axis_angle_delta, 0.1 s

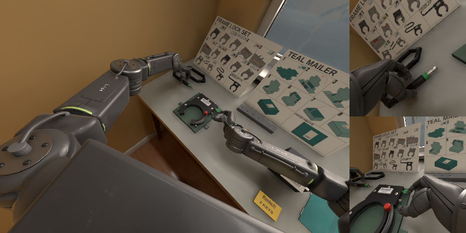R 510 -24 848, 35 68 -65, 89 -46 -1, 21, tips 13 16 105, 13 62 105, 6 36 62, -8 34 56, -18 33 50. L 716 225 815, 0 0 -100, -93 38 0, 31, tips 12 -17 104, 19 -61 105, 5 -61 105, -8 -34 56, -18 -33 50. Base. Camera 118 28 1367, 49 22 -84, 40 -91 0

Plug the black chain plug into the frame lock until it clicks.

right position: 0.0 0.0 0.0; rotation: 0.38 0.21 0.90 0.1; gripper: 2.1; thumb: 0.0 0.0 0.0; index: 0.0 0.0 0.0; middle: 0.0 0.0 0.0; ring: 0.0 0.0 0.0; little: 0.0 0.0 0.0
left position: -0.1 -0.4 -0.2; rotation: -0.04 0.12 -0.99 0.5; thumb: 0.0 0.0 0.0; index: 0.0 0.0 0.0; middle: 0.0 0.0 0.0; ring: 0.0 0.0 -0.1; little: 0.0 0.0 0.0
base: 0.0 0.0 0.0
